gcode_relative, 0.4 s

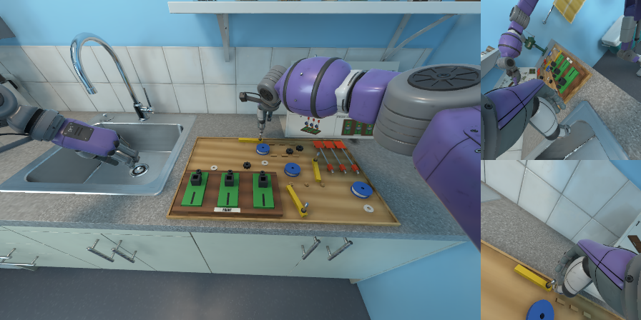R 708 -60 79, 0 0 -100, 100 -5 0, 19, tips 15 30 124, 23 64 125, 6 64 125, -10 40 66. L 460 333 117, 34 0 -94, -1 100 -1, 33, tips 15 -23 124, 24 -71 126, 7 -71 125, -10 -40 66. Base. Head 2 44. Camera 163 3 422, 72 3 -69, 4 -100 0

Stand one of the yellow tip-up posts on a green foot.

T1 G91 G1 X-0.2 Y0.1 Z-19.9 A0.1 B-0.4 C-0.1 S14.7
T1 M100 (thumb) -0.1 3.2 0.0
T1 M100 (index) -0.1 -1.8 -0.2
T1 M100 (middle) 0.0 -3.5 -0.4
T2 G91 G1 X0.0 Y0.0 Z0.0 A0.0 B0.0 C0.0 S32.9
